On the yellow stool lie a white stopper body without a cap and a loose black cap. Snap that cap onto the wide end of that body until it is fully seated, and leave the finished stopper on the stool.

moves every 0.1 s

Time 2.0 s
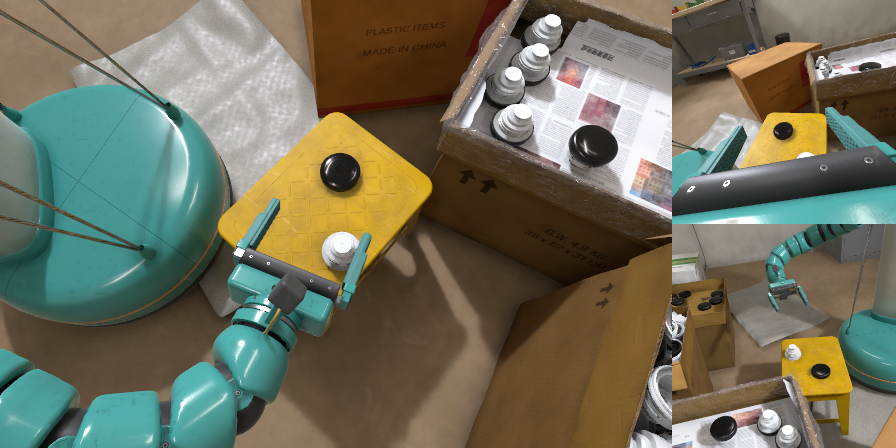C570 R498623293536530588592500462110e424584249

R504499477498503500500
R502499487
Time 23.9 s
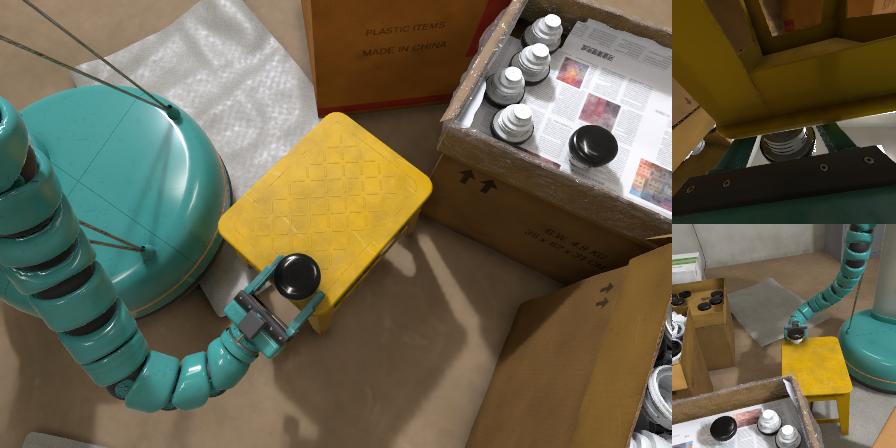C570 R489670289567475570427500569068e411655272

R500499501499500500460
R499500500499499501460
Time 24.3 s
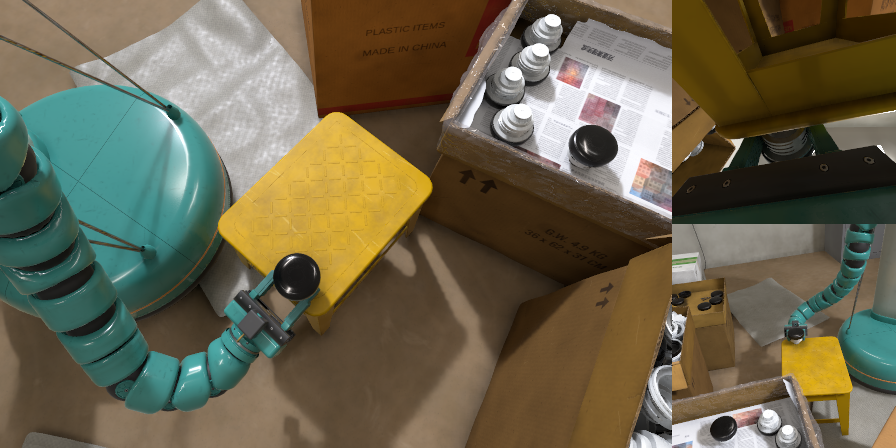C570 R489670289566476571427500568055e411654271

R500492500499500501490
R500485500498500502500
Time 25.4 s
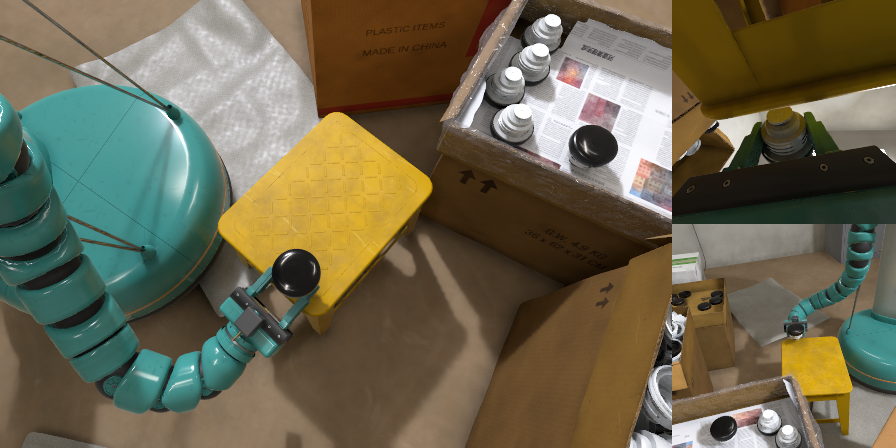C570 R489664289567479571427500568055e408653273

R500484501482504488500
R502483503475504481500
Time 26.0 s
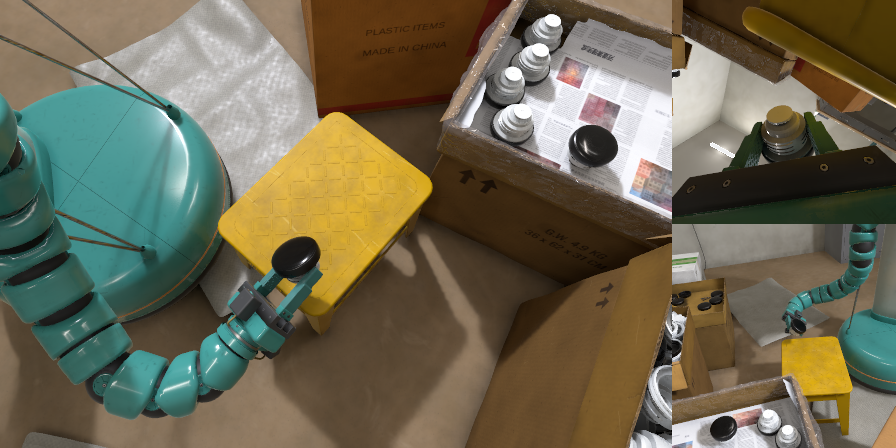C570 R491657291565489575444561557055e406649273

R507493506470500472500
R507494506471499471500
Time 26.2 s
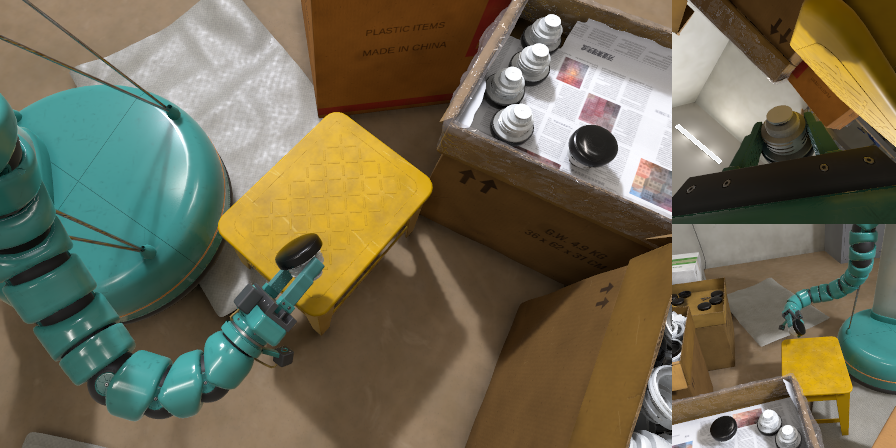C570 R493655292563494577464586536055e408648272

R508494506471498471500
R508496507471498471500
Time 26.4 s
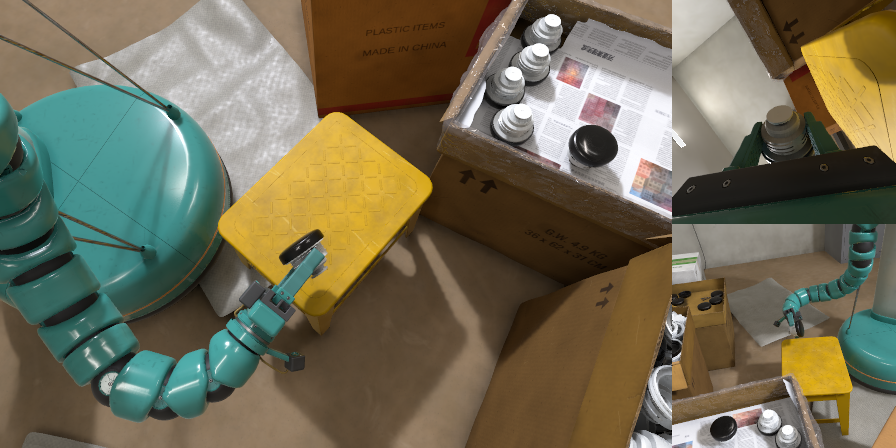C570 R495654294561497579484597516055e410647272

R508498507471498471500
R508501506472497471500
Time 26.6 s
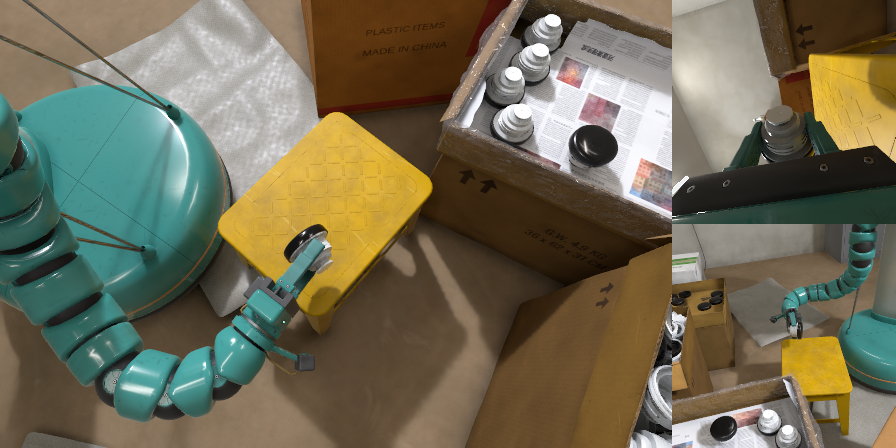C570 R497654295560501580505600494055e412647272

R508503506472496471500
R508505507472495471500
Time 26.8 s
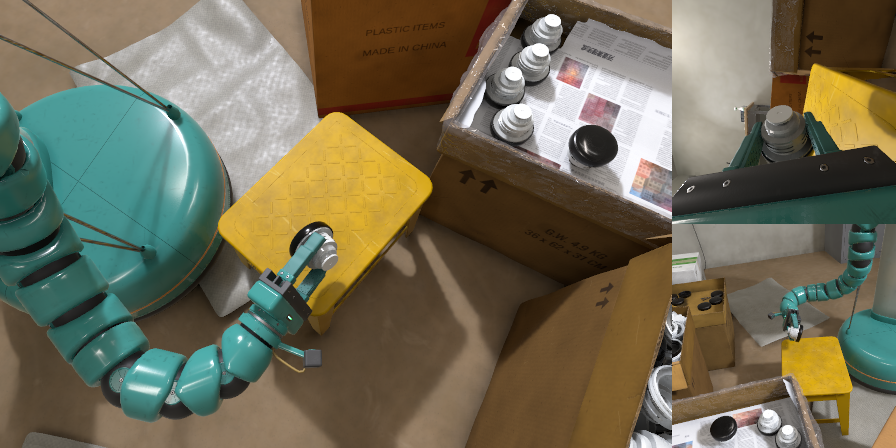C570 R499654296558505581527593475055e414646271

R509507507471494471500
R510509507471494471500
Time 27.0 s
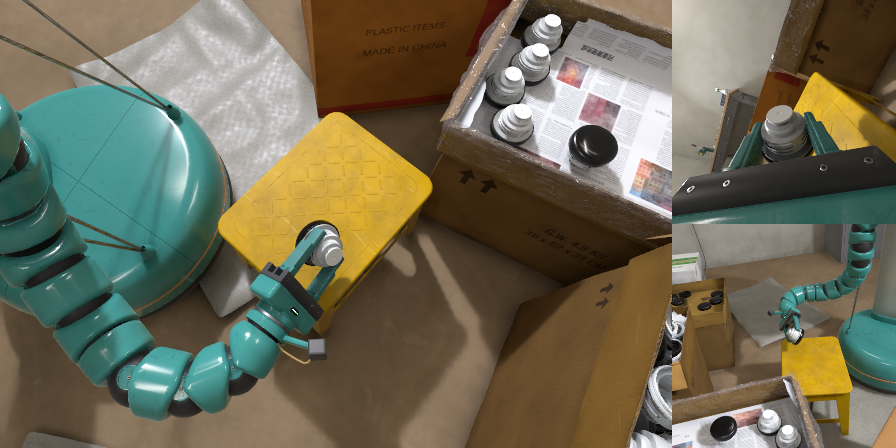C570 R500655297557509582542582462055e416646271

R510511507472493471500
R509512507473492471500
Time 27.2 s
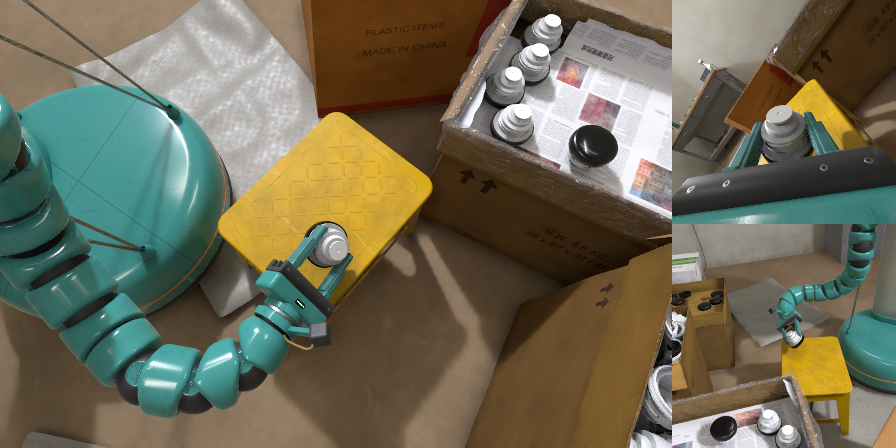C570 R503658299555516582564555447055e419645271

R509512507473491471500
R507516506476492474500
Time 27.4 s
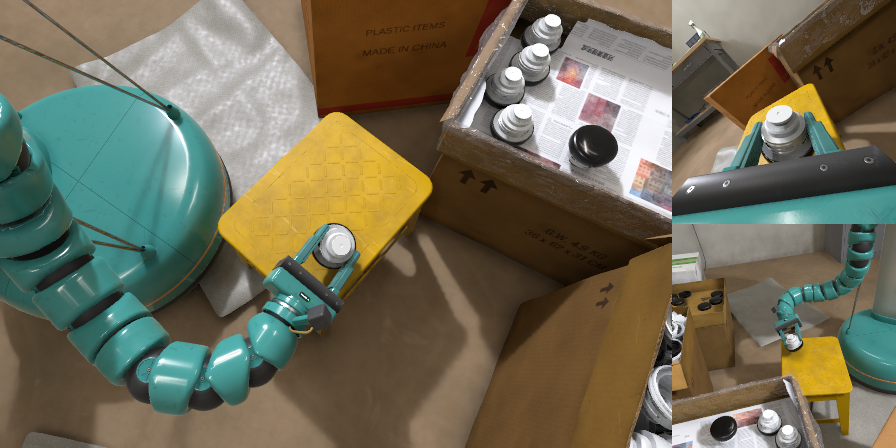C570 R505661301553520582577529443055e421645271

R505520504481493478500
R502517502488496486500
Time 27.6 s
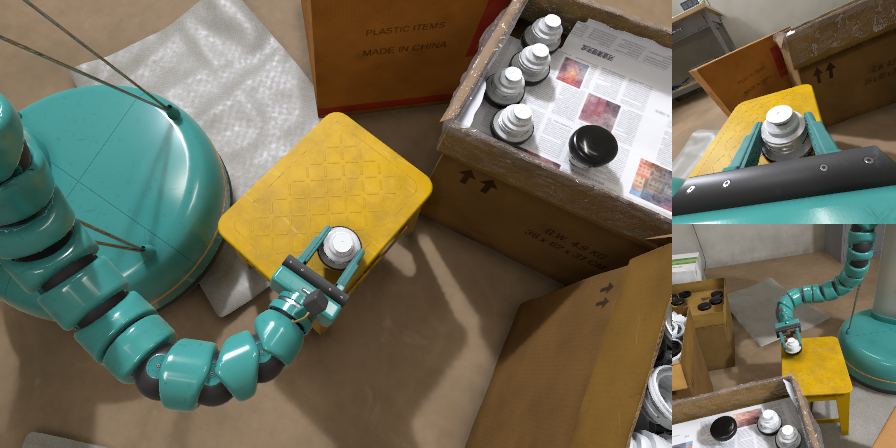C570 R506664301552523582582512444055e423645271

R501511501494498494500
R500506501
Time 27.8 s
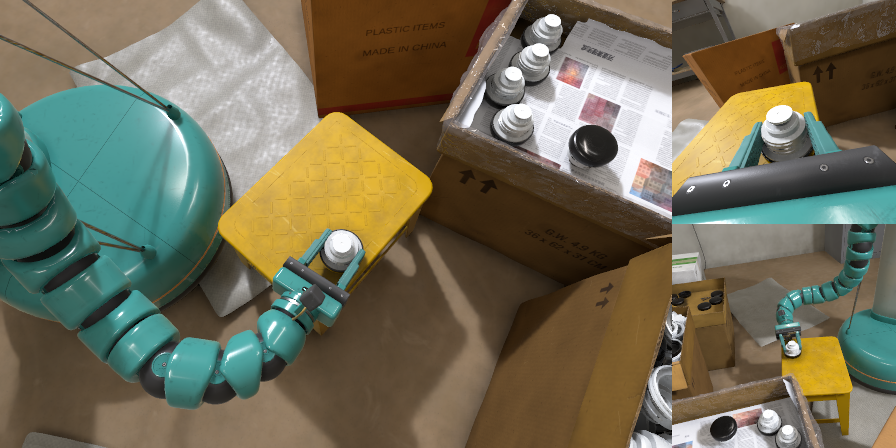C570 R507668302552524582584500446055e423646271

hold
R499499500500500500500
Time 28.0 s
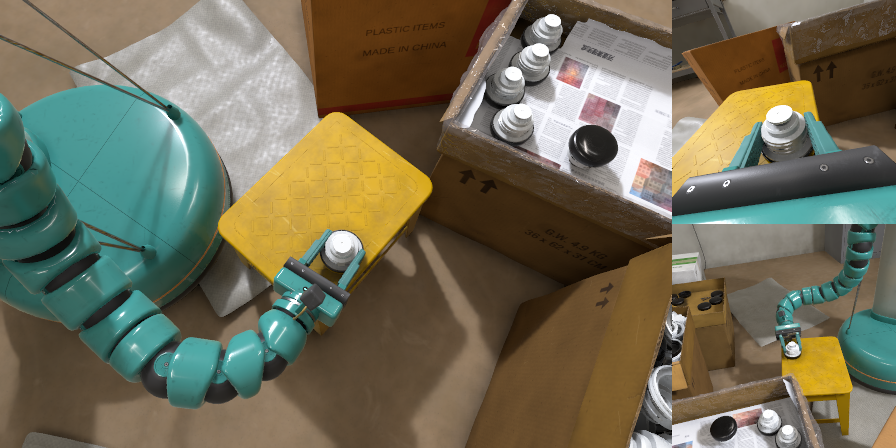C570 R507669302552524582584500446055e423646271

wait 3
R500500500500500500537
hold
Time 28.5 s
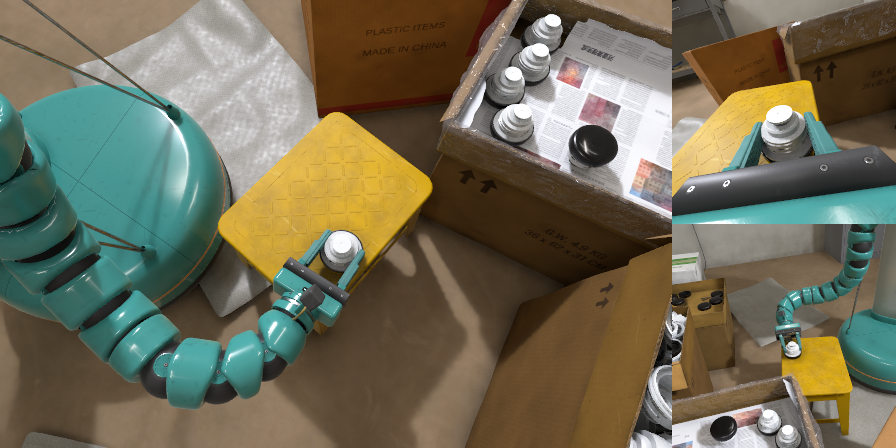C570 R507669302552524582584500446055e423646271

hold
hold
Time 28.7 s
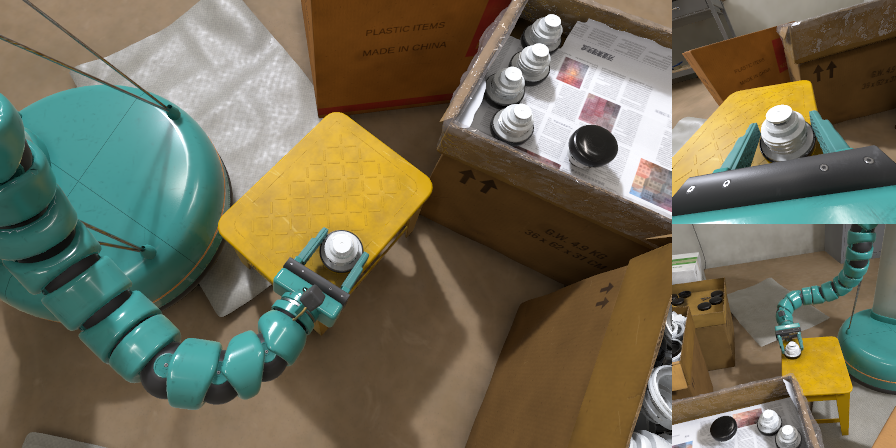C570 R507669302552524582584500446080e423646271

R500499501
hold
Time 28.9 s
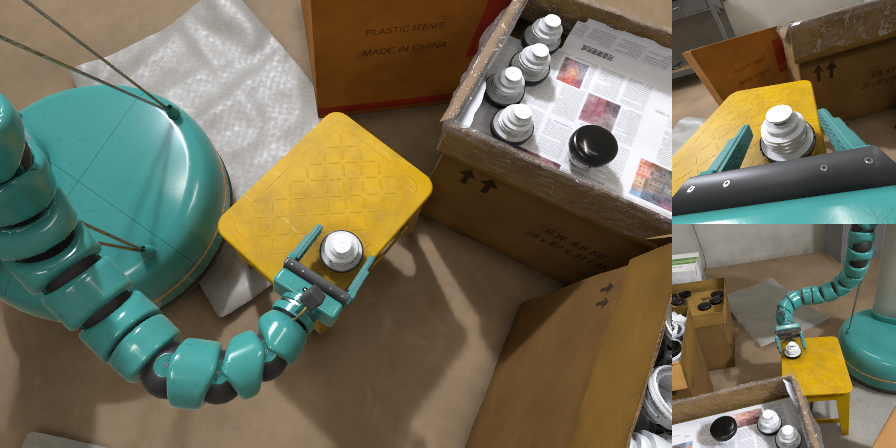C570 R507669302552524582584500446092e423646271

R497497496
R492493488499500500500
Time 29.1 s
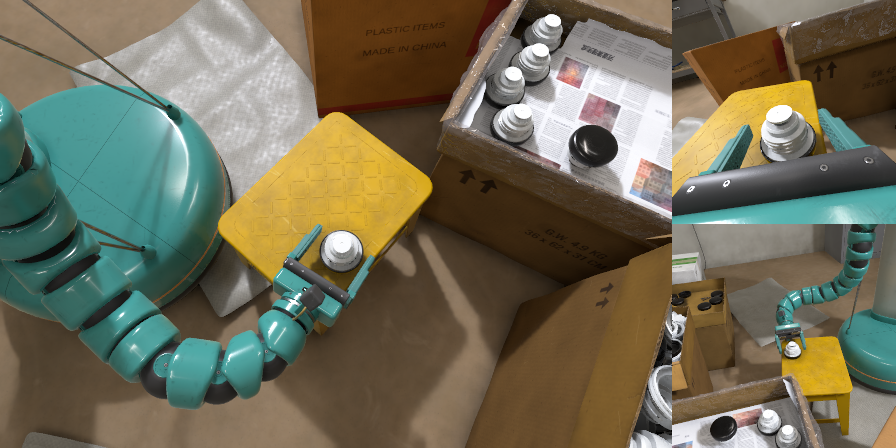C570 R506668301552524582584500446092e423646271

R487487480497500501505e491493489
R483482473496500502500e487488483
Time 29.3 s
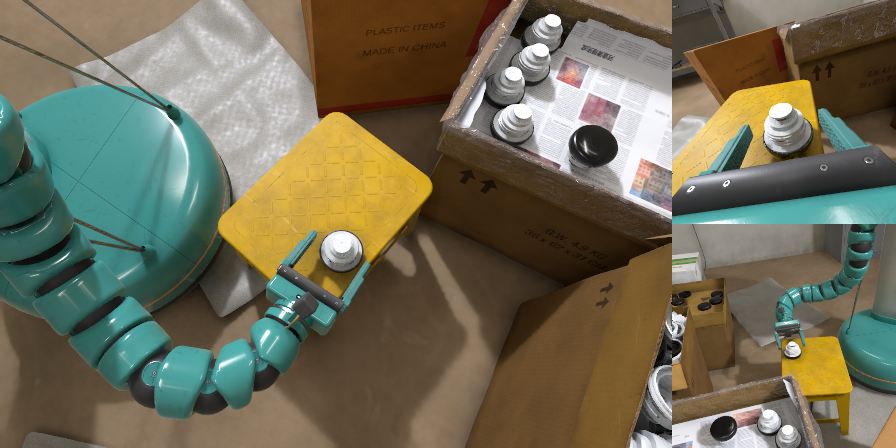C570 R504667298552525582584500446092e421644269

R482477471494500504507e485480476
R482474472491500506500e483471470
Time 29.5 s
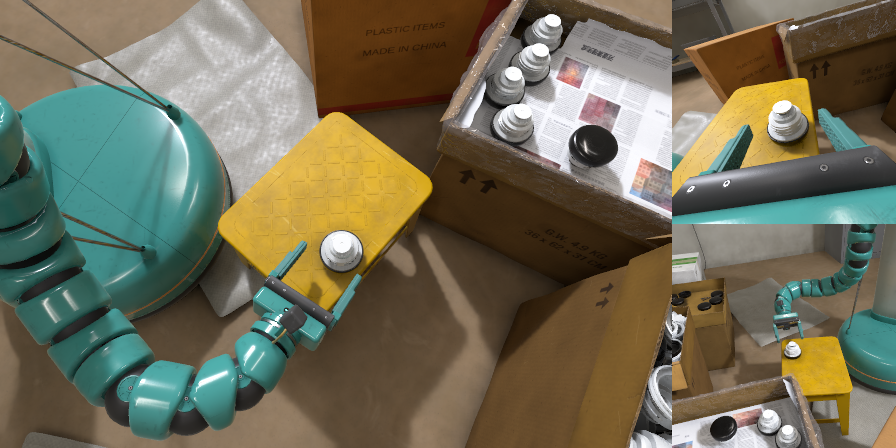C570 R500661291551531580584500446098e417640264

R486474478491500506500e486468470
R491479484493500505500
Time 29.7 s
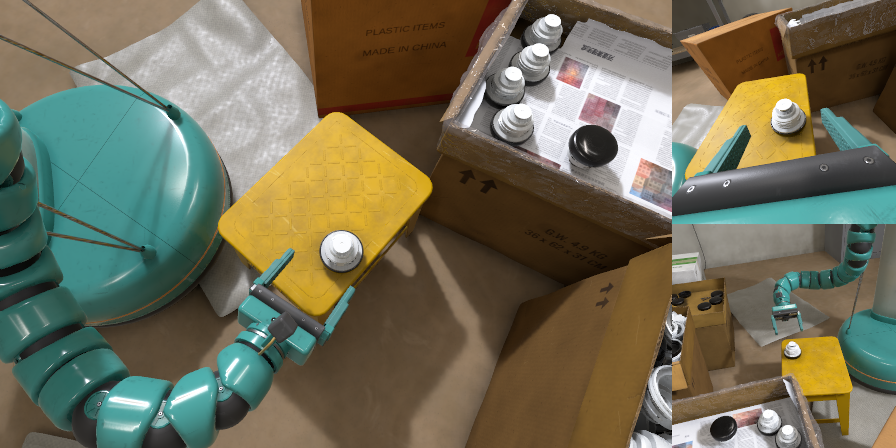C570 R497657287550538578584500446099e413633257

R495487490496500503500
R497493496
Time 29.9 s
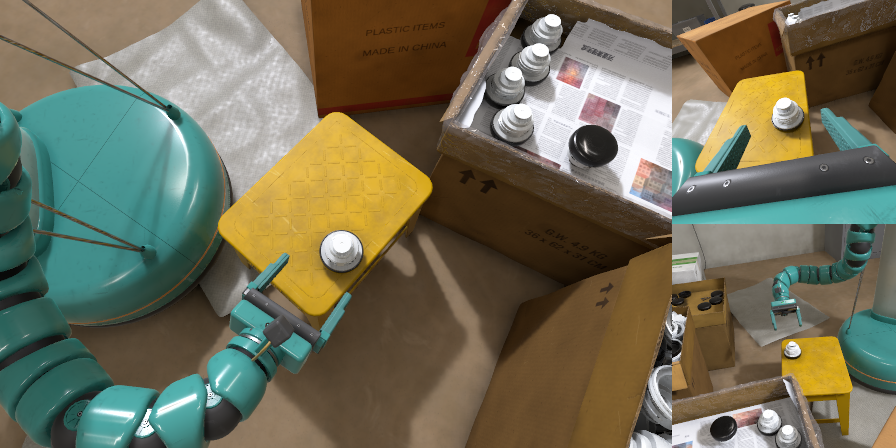C570 R495654284549543576584500446099e412630255

hold
hold
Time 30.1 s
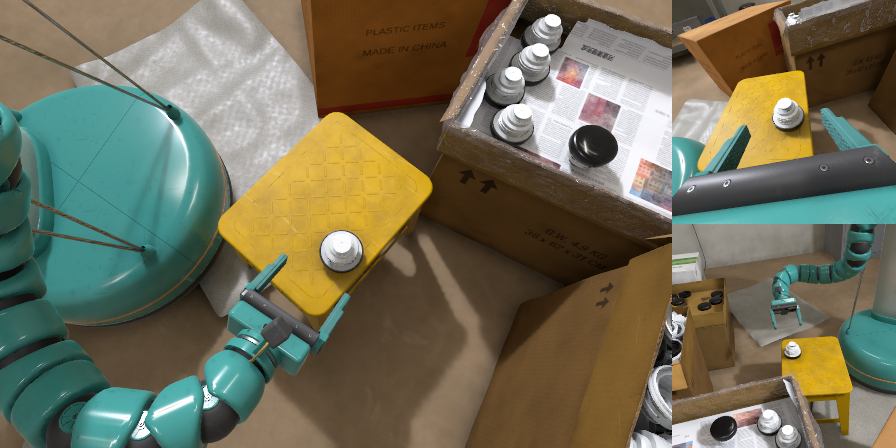C570 R495653283549544576584500446099e412629254

hold
hold
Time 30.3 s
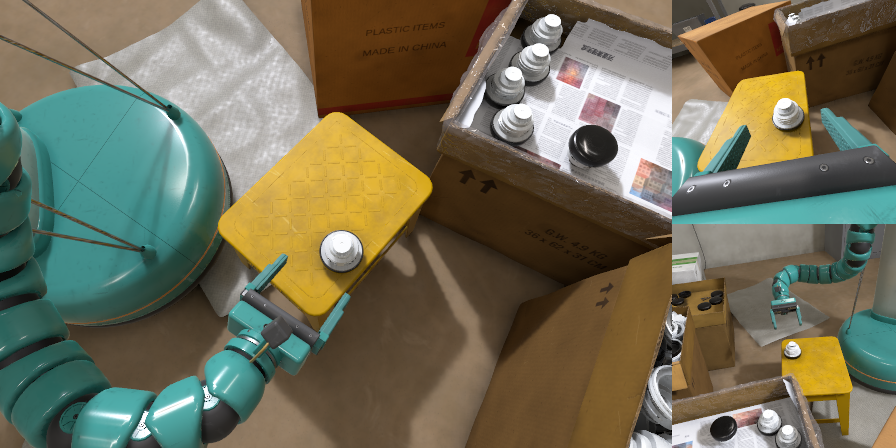C570 R495653283549543576584500446099e412629254

hold
hold
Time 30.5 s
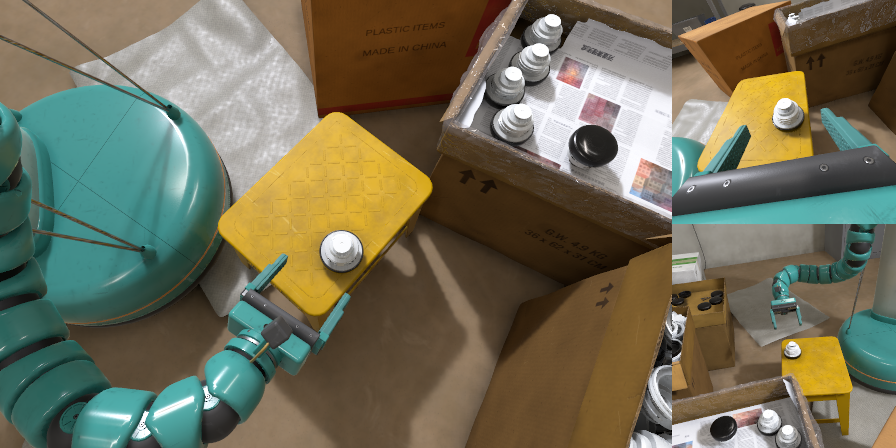C570 R495653283549543576584500446099e412629254

hold
hold
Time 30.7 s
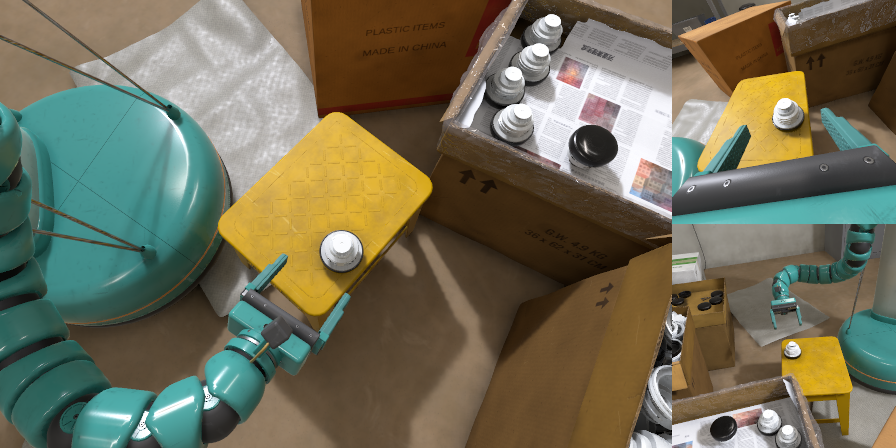C570 R495653283549543576584500446099e412629254

done
